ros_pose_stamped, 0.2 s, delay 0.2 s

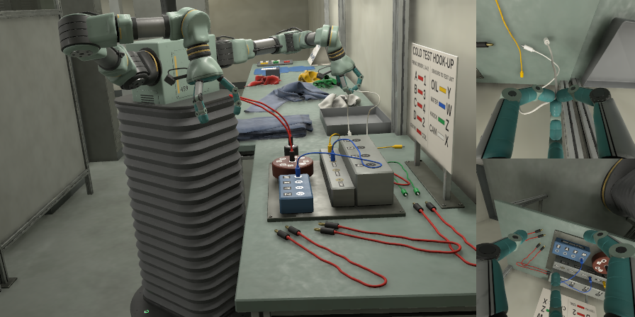R 477 -290 290, 26 -4 -97, -32 94 -13, 100, tips 0 -58 147, 50 29 147, -50 29 146. L 433 532 201, 24 29 -93, -94 31 -14, 4, tips 0 10 133, 9 -5 133, -8 -5 133. Base. Camera 1365 -1207 561, -64 71 -29, 76 65 -8
right_pose: {position: {x: 0.4768, y: -0.2901, z: 0.2902}, orientation: {x: -0.171, y: 0.976, z: -0.045, w: 0.123}}
right_gripper: {position: 0.0998}
right_thumb: {thumb_x: 0.0000, thumb_y: -0.0582, thumb_z: 0.1469}
right_index: {index_x: 0.0497, index_y: 0.0288, index_z: 0.1467}
right_middle: {middle_x: -0.0503, middle_y: 0.0291, middle_z: 0.1463}
left_pose: {position: {x: 0.4330, y: 0.5317, z: 0.2012}, orientation: {x: -0.584, y: 0.788, z: 0.049, w: 0.186}}
left_gripper: {position: 0.0036}
left_thumb: {thumb_x: 0.0000, thumb_y: 0.0099, thumb_z: 0.1331}
left_index: {index_x: 0.0087, index_y: -0.0052, index_z: 0.1326}
left_middle: {middle_x: -0.0083, middle_y: -0.0045, middle_z: 0.1329}
base: {forward: 0.0000, left: 0.0000, turn_left: 0.000}

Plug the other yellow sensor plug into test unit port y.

right_pose: {position: {x: 0.4761, y: -0.2898, z: 0.2907}, orientation: {x: -0.171, y: 0.976, z: -0.044, w: 0.124}}
right_gripper: {position: 0.1003}
right_thumb: {thumb_x: 0.0000, thumb_y: -0.0581, thumb_z: 0.1469}
right_index: {index_x: 0.0499, index_y: 0.0290, index_z: 0.1467}
right_middle: {middle_x: -0.0504, middle_y: 0.0291, middle_z: 0.1463}
left_pose: {position: {x: 0.4316, y: 0.5471, z: 0.1011}, orientation: {x: -0.594, y: 0.797, z: 0.028, w: 0.102}}
left_gripper: {position: 0.0007}
left_thumb: {thumb_x: 0.0000, thumb_y: 0.0085, thumb_z: 0.1316}
left_index: {index_x: 0.0074, index_y: -0.0041, index_z: 0.1317}
left_middle: {middle_x: -0.0071, middle_y: -0.0044, middle_z: 0.1321}
base: {forward: -0.0001, left: 0.0000, turn_left: -0.001}
